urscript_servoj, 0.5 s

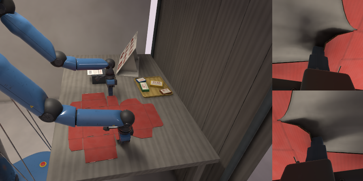R joints 5 30 55 16 -86 -6, 602 -199 29, 0 27 -96, 0 -96 -27, 0. L joints 7 30 55 16 -87 -8, 602 218 30, 0 -28 -96, 0 -96 28, 0. Torso joints 722. Base. Camera 431 -904 843, 25 79 -56, 97 -25 8
servoj([0.0853, 0.5162, 0.9642, 0.2772, -1.5086, -0.1066]) # right
rq_move(255) # right
servoj([0.1238, 0.5233, 0.9544, 0.2820, -1.5145, -0.1446]) # left
rq_move(255) # left
set_torso([0.722])
set_base([0.000, 0.000, 0.0000])

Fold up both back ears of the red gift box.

servoj([0.0046, 0.4837, 1.1204, 0.3582, -1.5991, 0.0052]) # right
servoj([0.0418, 0.4940, 1.1035, 0.3595, -1.6130, -0.0279]) # left
